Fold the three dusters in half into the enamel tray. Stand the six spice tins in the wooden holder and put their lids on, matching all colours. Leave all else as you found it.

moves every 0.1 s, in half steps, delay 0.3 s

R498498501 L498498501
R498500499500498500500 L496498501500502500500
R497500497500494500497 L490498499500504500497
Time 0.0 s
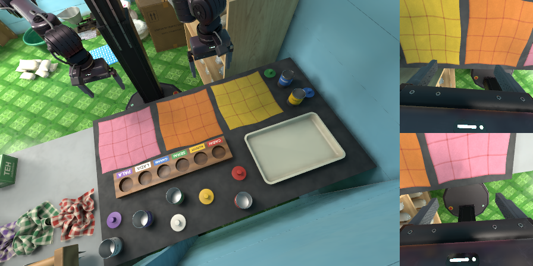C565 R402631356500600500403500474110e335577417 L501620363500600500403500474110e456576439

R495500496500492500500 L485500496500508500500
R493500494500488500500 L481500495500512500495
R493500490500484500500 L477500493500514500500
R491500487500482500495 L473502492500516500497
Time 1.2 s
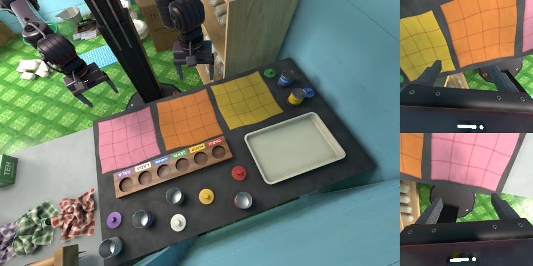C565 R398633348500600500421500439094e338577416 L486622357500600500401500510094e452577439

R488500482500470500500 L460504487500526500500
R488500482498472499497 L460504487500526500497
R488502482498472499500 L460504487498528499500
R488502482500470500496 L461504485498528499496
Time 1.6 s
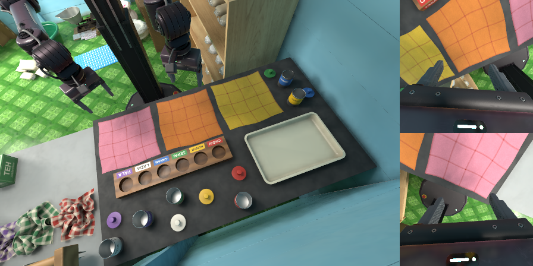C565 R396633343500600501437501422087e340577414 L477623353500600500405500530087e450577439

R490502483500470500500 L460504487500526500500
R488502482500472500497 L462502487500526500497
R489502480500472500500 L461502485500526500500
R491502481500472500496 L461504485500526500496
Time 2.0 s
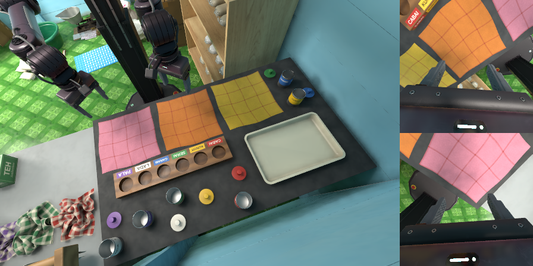C565 R394634339500600500456500410080e341577411 L469624350500600500413500549080e449577438

R490502483500470500500 L462504487499526502500
R490500483498470499497 L460502487499526502497
R490502483498472499500 L460504487498526499500
R488502482500472500496 L460504487498526499496
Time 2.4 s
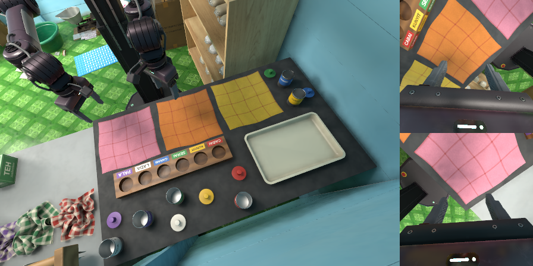C565 R392635334500600501477501403073e342576408 L461625346500600500425500566073e447576436

R488500482500472500500 L461504485500526500500
R489500480500472500500 L459504484500526500500
R488496478500472500500 L455504483500526500500
R486488475500474500496 L447504481500524500496
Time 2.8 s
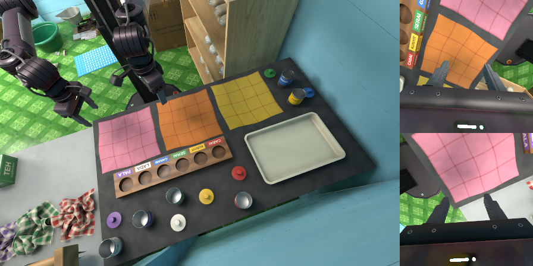C565 R390635330500600500499500400066e343576404 L452626343500600500440500580066e446576433

R485484473500478500500 L443506480500522500500
R487482473500480500500 L445506480500520500500
R488482476500484500500 L451504482499516502500
R489482480498486499500 L456504485499514502500
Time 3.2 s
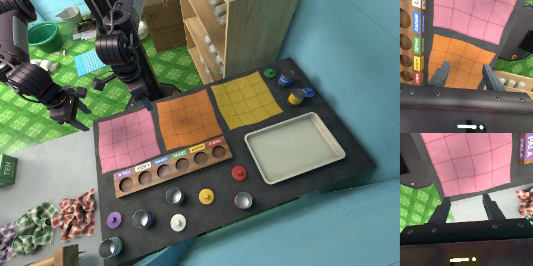C565 R387634324500600500519500402062e344575399 L441628338500600500456500590062e444575429

R492486485498490499500 L466502488498510499500
R493490490499492502497 L476502491498508499497
R495492495499496502497 L485500496500506500497
R498496499500498500500
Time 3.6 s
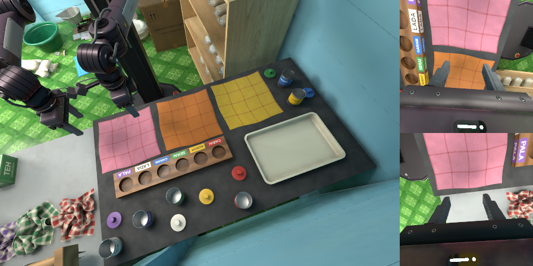C565 R385630319501600500530500405062e346574396 L431629334500600500466500594062e442574424

R499498502500500500497
R499498502500500500500
hold
hold
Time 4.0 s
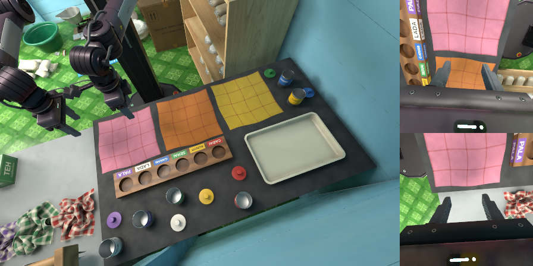C565 R384630318500600500532500405059e346573395 L429629333501600500468500595059e442574423

hold
hold
R501498504
L501498504
R501498504
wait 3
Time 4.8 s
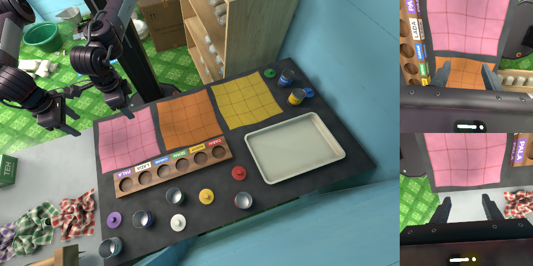C565 R384630318500600500532500405059e346573395 L429629333500600500468500595059e442574423

R499502502 L499502502
R499512502e500512494 L499514502e499514496
R499526502e502530494 L499528502e499530498
R499538502e499540496 L501538502e499540498
R499548502e496540493 L499548502e499540496
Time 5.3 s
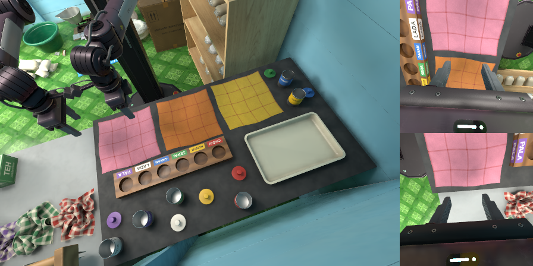C565 R384631318500600500532500405059e346574395 L429631333500600500468500595059e442575423

R499552504e494540492 L499552502e499540496
R499542502e498540493 L499544502e499540496
R501536502e501540496 L499536502e499540498
R501540502e500540494 L501538502e499540498
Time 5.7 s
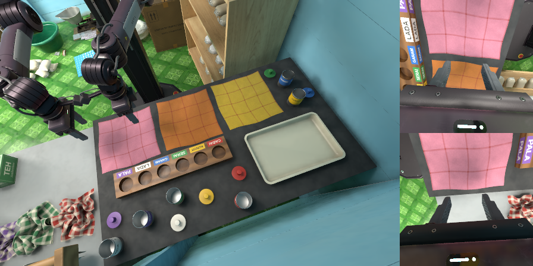C565 R384642318500600500532500405059e345584395 L429641333500600500468500595059e442584423

R501540504e500540494 L501540502e499540496
R499538502e500540494 L499540502e499540496
R499538502e501540496 L499538502e499540496
R499538502e499540496 L499538502e499540496
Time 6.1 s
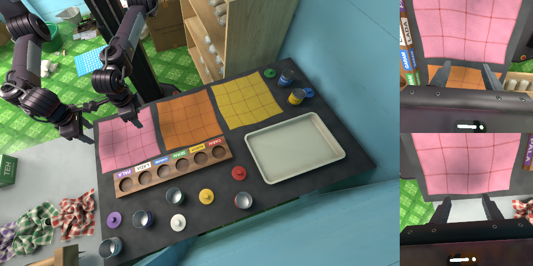C565 R384651319500600500532500405059e345593395 L429650333500600500468500595059e442593423

R501538502e501538496 L499538502e499540496
R501530502e505538497 L501530502e499540496
R499516502e507528498 L501516502e499528498
hold
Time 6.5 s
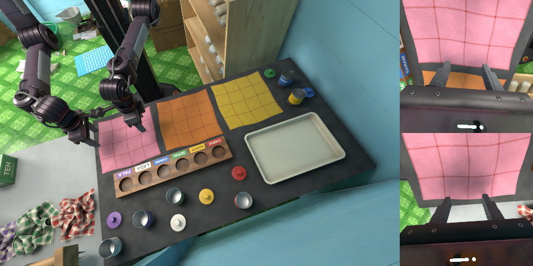C565 R384660319500600500532500405059e345602395 L429659333500600500468500595059e442602423

hold
hold
hold
hold
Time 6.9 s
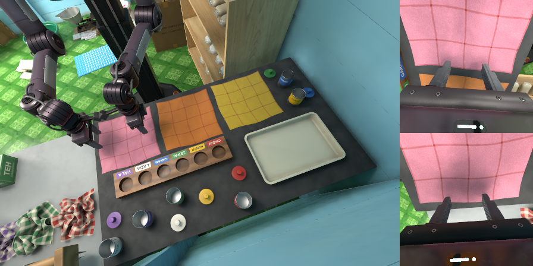C565 R384662319500600500532500405059e346606395 L429661333500600500468500595059e442606424

R502506501 L500506500
R502514501 L500516500
R500522500 L500522500
R500526500 L501526498499498502500
R502526501 L502528499
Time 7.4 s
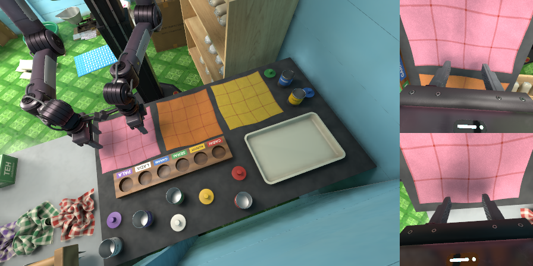C565 R384663318500600500532500405059e345606395 L429663333500600500468500595059e442606423

R501524498 L502526501
R501520498 L502522501
R500518500 L502518501
R499512502 L502512501
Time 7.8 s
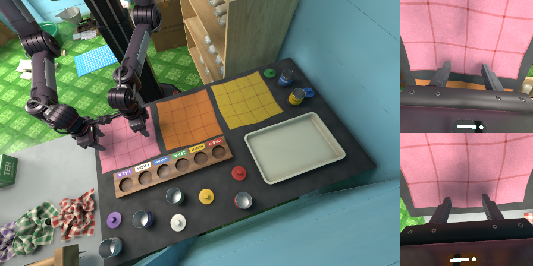C565 R384669318500600500532500405059e342605392 L429669333500600500467500595059e441606422

R501506502 L499506502
L499504502
R499502502
R499502502 L501502502
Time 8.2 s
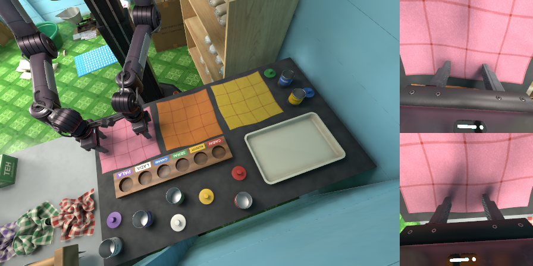C565 R384673317500600500532500405059e341605391 L429673332500600500467500595059e441605422

hold
hold
R499502502 L501504502
R499504502
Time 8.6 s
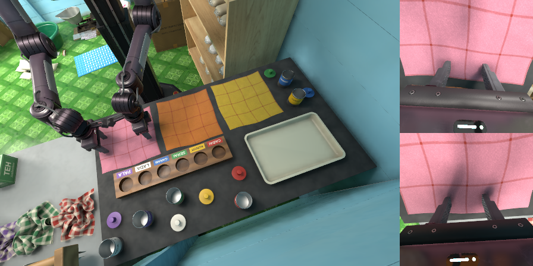C565 R384673318500600500532500405059e341605391 L429673332500600500467500595059e441605422

L501506502
hold
hold
R499504502500500500494 L501506502500500500494
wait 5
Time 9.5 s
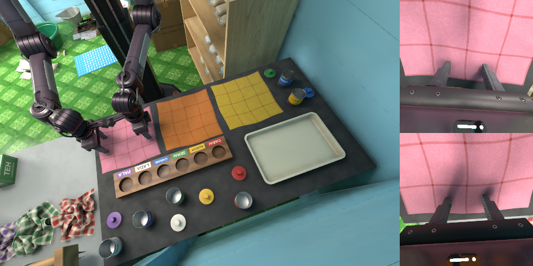C565 R384673318500600500532500405059e341605390 L429673332500600500467500594059e441605421

R499504502500500500495 L501506502500500500494
hold
hold
hold
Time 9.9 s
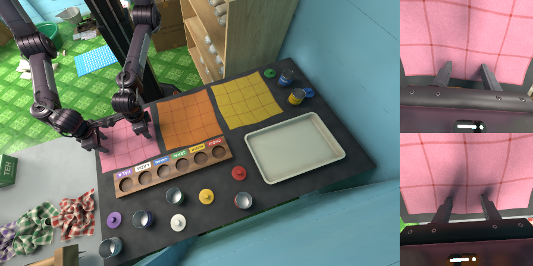C565 R384673317500600500532500405050e341605390 L429673332500600500467500595049e441605421

R499504502500500500493 L501506502500500500494
hold
hold
hold
R499504504500500500495 L501506504500500500494
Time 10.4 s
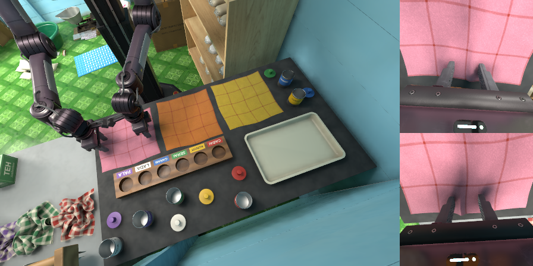C565 R384673317500600500532500405044e341605390 L429673332500600500467500595044e441605421

hold
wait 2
R499504502500500500493 L501506502500500500494
hold
hold
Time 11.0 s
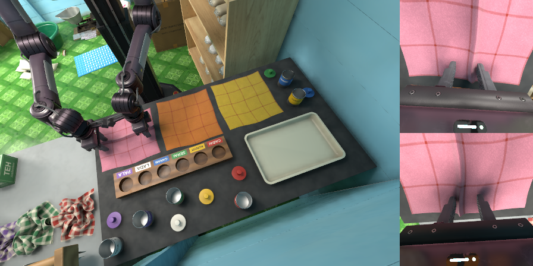C565 R384673318500600500532500405040e341605391 L429673332500600500467500595039e441605422

hold
R499504502500500500495 L501506502500500500494
hold
hold
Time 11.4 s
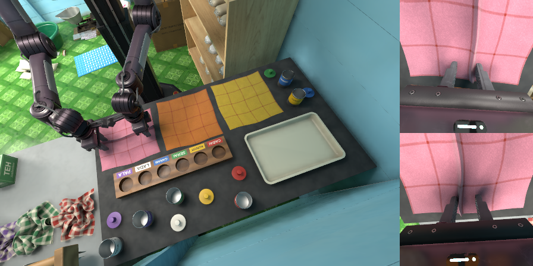C565 R384673318500600500532500405034e341605391 L429673332500600500467500595034e441605421

hold
R499504502500500500494 L501506504500500500494
hold
hold
hold
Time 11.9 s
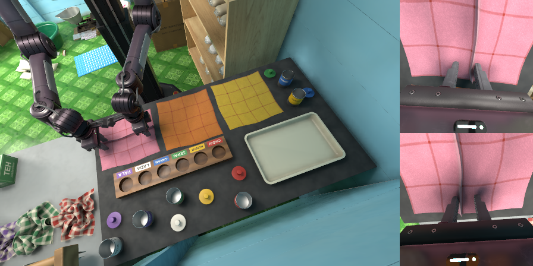C565 R384673317500600500532500405025e341605391 L429673332500600500467500595024e441605422

R499504502500500500494 L501506502500500500494
hold
hold
hold
R499504502500500500493 L501506502500500500494
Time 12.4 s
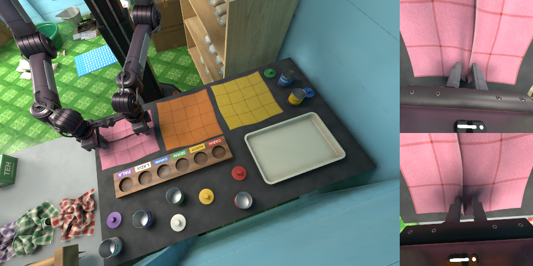C565 R384673317500600500532500405020e341605390 L429673332500600500468500595019e441605422

hold
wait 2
R499504502500500500495 L501506502500500500495
hold
hold
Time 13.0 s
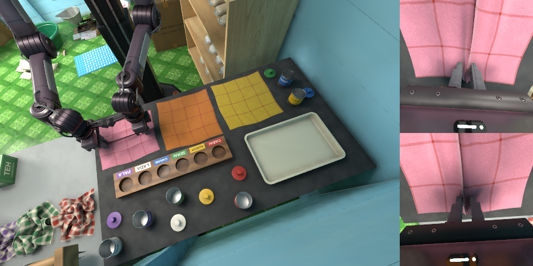C565 R384673318500600500532500405014e341605391 L429673332500600500468500595015e441605422

hold
R499504502500500500497 L501506502500500500496
hold
L501506504502500501503
hold
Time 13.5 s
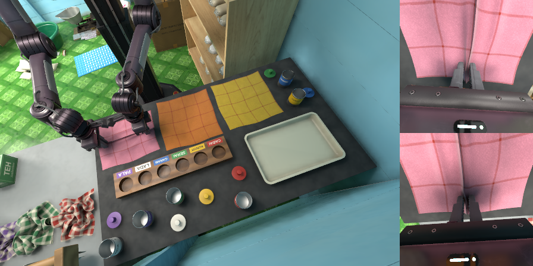C565 R384673318500600500532500405006e341605391 L429673332500600499468500595004e441605422

L501506504500500500495
hold
hold
hold
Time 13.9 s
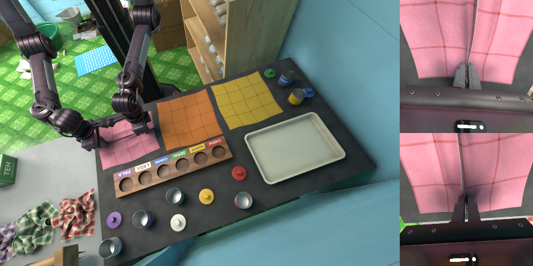C565 R384673318500600500532500405005e341605391 L429673332500600500468500595004e441605421

hold
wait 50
Re503504511
Re509508521
Re507506521
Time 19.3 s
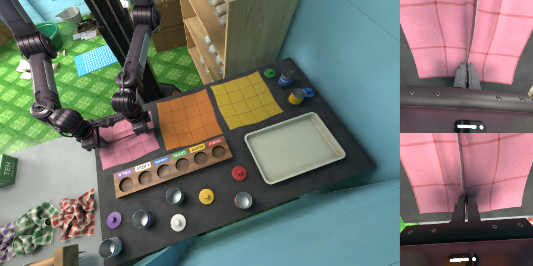C565 R384673318500600500532500405005e341605391 L429673332500600499468500595003e441605422

Re506504516
hold
Re507504512
hold
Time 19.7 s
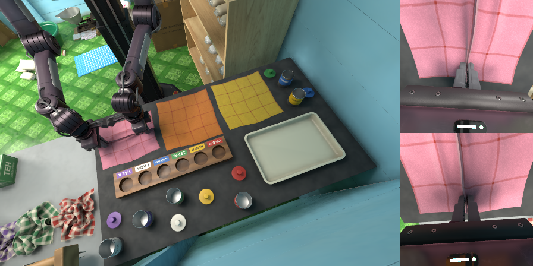C565 R384673318500600500532500405005e343606395 L429673332500600499468500595003e441605422

Re508502509
R499500502 L501502502
R499494502 L501496504
R499484502 L501484504
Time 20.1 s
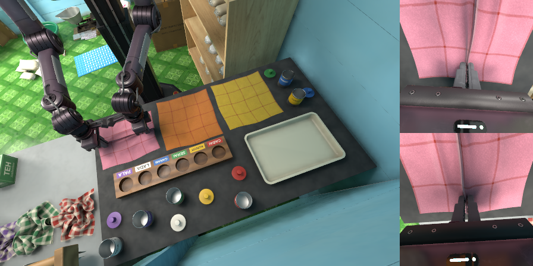C565 R384673317500600500532500405005e345607398 L429673332500600499468500595003e441606422

R499470502498500499495 L501470502
R501458504 L501460502498500499500
R501454504497500497500 L501454504496500499500
R499452502495500495500 L501454504494500500500
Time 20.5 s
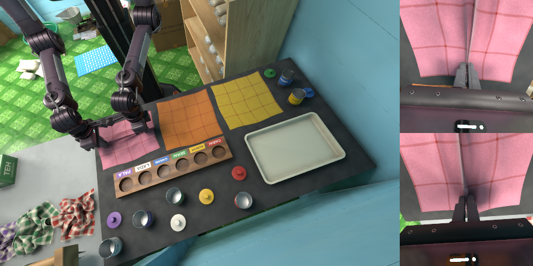C565 R384670317500600500532500405004e345607399 L429670332500600500468500595003e441606422

R499452502495500495500 L501452502494500500500
R499452502493500494500 L502452501492500500500
R499452502492500491500 L500452500490500499500
R499452502491498489500 L499452502488500499500
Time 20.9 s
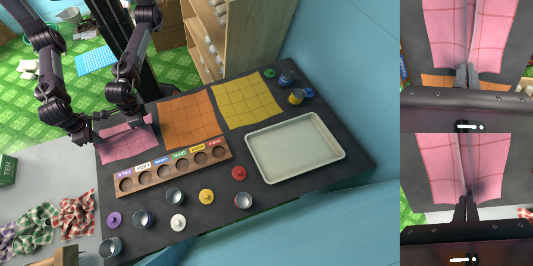C565 R384659318504600497532496405003e345608402 L429659333500600496468504595003e442607425

R499452502491498489500 L499452502487500501500
R499452502491500489500 L501452502487500501500
R499452502493500490500 L501452502487500501500
R500454500492498491500e507498510 L501454502488502499500
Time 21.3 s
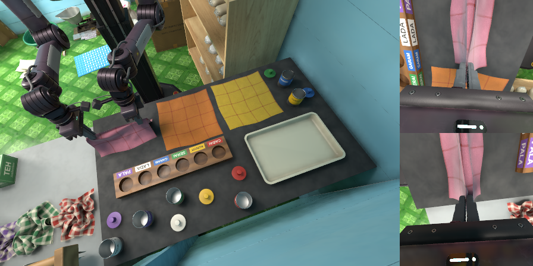C565 R384649318512599490532487406003e347608407 L429649332500599487468513594003e444608428

R502456501492498491500e504498507 L499458502490502499500
R499462502492500491500 L499464502490500499500
R499472502 L501472502492500500500
R499482502497500497500 L501482502496500501500
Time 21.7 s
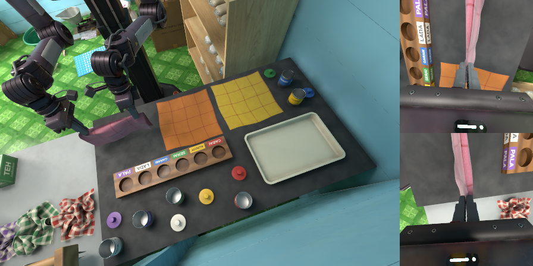C565 R385638318519597485532479408003e349608411 L429639333500598478469521593003e445608431

L500490500
hold
hold
hold
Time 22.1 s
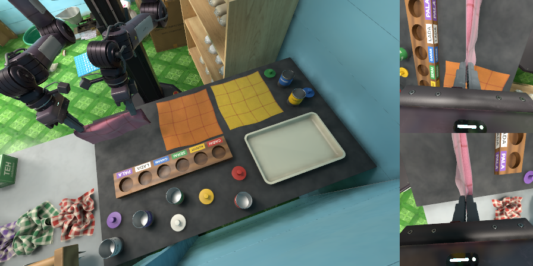C565 R384634318522596482531475408003e351608412 L430634333499597474468524592003e446608432

hold
hold
hold
hold
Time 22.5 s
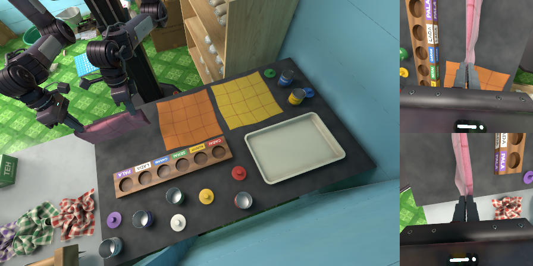C565 R384634318522596482531475408003e351608412 L429634332499597474468524592003e446608432

hold
hold
hold
hold
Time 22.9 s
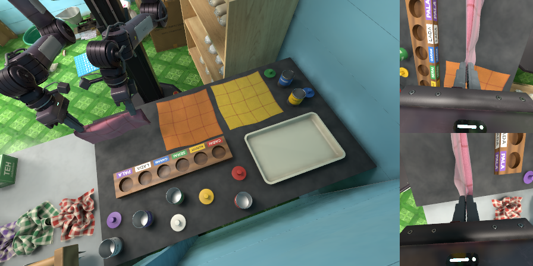C565 R384634318522596482531475408003e351608412 L430634332499597474468524592003e446608432

hold
hold
hold
hold
hold
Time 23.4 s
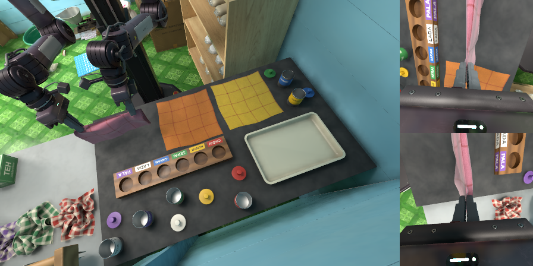C565 R384634318522596482531475408003e351608412 L430634332499597474468524592003e446608432

Re491502493
hold
Re487502488
hold
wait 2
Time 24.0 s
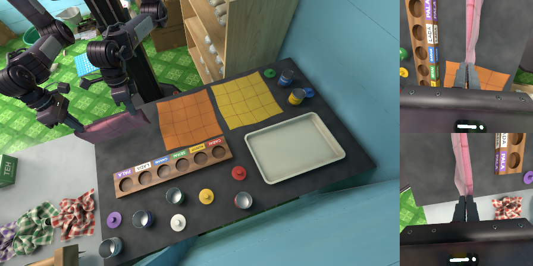C565 R384634318522596482531475408003e349608411 L430634332499597474468524592003e446608432

B500500503
B500500513
B500500527
B500500541
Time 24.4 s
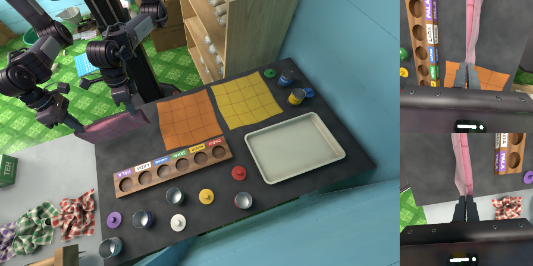C565 R385634318522596482531475408003e348608410 L430634333499597474468524592003e446608432

B500500553
B500500562
B500500568
B500500570
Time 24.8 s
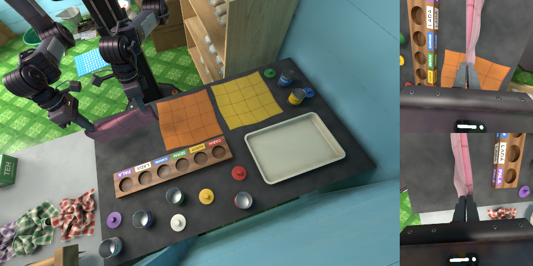C565 R400635318524596485542475413003e353608406 L443634338503597474458524587003e448608439

B500500569
B500500564
B500500557
B500500547
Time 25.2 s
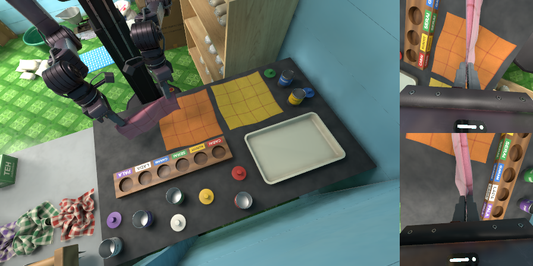C565 R427634324527596490559475423003e363608400 L465634353508597475440524576003e448608452

B500500535
B500500520
B501500506
B506500500
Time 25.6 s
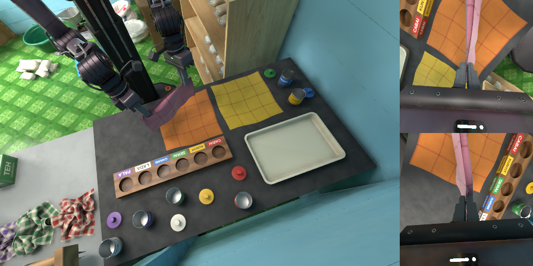C565 R445634332528596494570475433003e370608397 L478634366511597477430524567003e447608461

B514500499
B522499500
B530499500
B537499500
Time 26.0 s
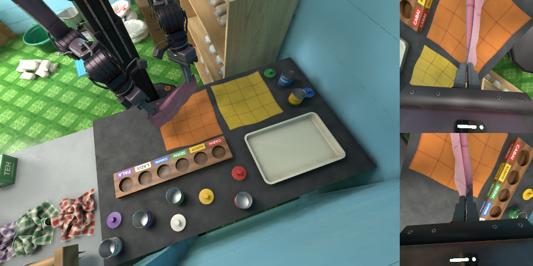C565 R448634331528596494571475434003e373608395 L481634365512597477429525566003e449608460

B542499499
B545499499
B548499500
B551499500
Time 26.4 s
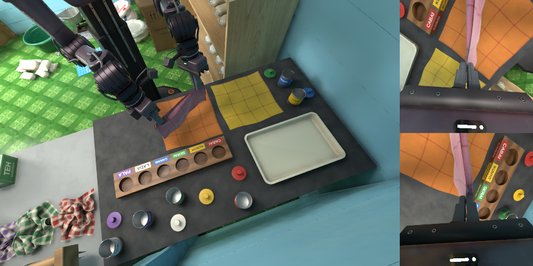C565 R459635319528596495571475434003e383608383 L492635353512597477429524566003e459608448

B551499500
B550499500
B548499500
B544499499
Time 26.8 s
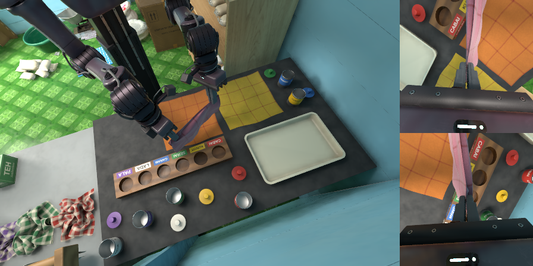C565 R474635302528596495571475434003e398608367 L506635337512597477429524566003e474608432

B539499499
B534499500
B527499500
B519499500
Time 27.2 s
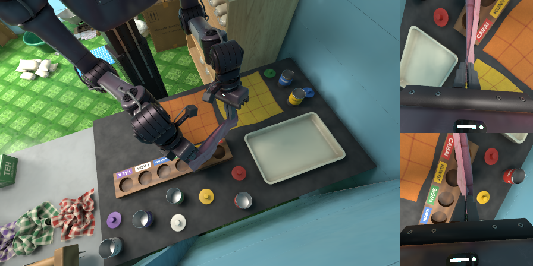C565 R487635287528596495571476434003e411608352 L519635321512597477429524566003e487608417

B511500500
hold
hold
L499498504
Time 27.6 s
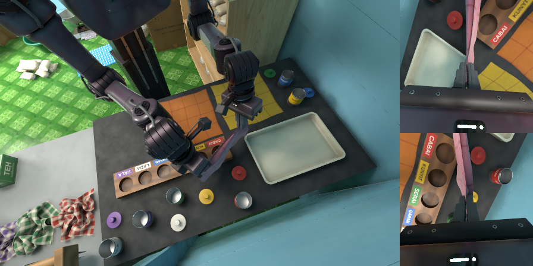C565 R493635280528596495571476434003e417609346 L526635315512597477429524566003e493608411

hold
hold
R500500500 L500500500
hold
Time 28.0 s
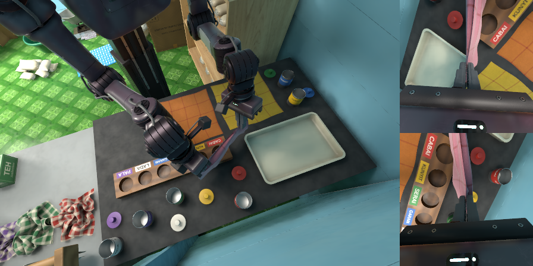C565 R492634281528596494571475434003e417608346 L525634315512597477429524566003e493608411

hold
hold
hold
hold
